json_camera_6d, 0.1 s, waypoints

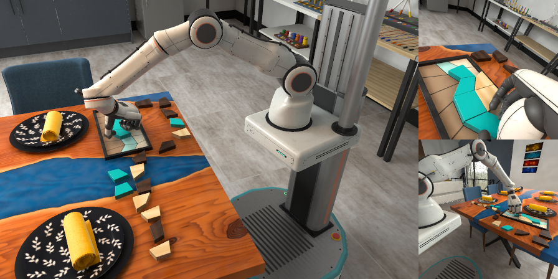R -362 -31 1400, -22 71 67, 57 -47 67, 27, tips 24 33 155, 23 100 157, 9 61 104, -14 57 89, -31 57 81. Base. Camera 798, 0 -82 -57
{"arm": {"position": [-0.362, -0.031, 1.400], "rotation": [-0.789, -0.532, 0.305, 0.574, -0.466, 0.673], "gripper": 0.027, "thumb": [0.024, 0.033, 0.155], "index": [0.023, 0.100, 0.157], "middle": [0.009, 0.061, 0.104], "ring": [-0.014, 0.057, 0.089], "little": [-0.031, 0.057, 0.081]}, "base": [0.000, 0.000, 0.000]}

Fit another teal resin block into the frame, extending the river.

{"arm": {"position": [-0.361, -0.037, 1.391], "rotation": [-0.796, -0.526, 0.298, 0.563, -0.466, 0.682], "gripper": 0.027, "thumb": [0.023, 0.033, 0.155], "index": [0.023, 0.100, 0.157], "middle": [0.009, 0.061, 0.106], "ring": [-0.014, 0.057, 0.091], "little": [-0.031, 0.057, 0.083]}, "base": [0.000, 0.001, 0.000]}
